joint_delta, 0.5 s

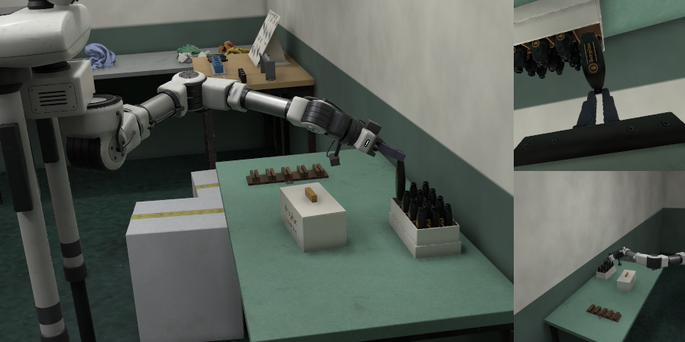R joints -59 98 97 100 137 42 113, 941 77 192, 87 -3 -50, 3 100 -2, 12. Torso joints 644. Base. Camera 444 -1429 708, 9 94 -33, 99 -12 -6

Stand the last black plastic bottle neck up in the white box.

R505426532493610497462488
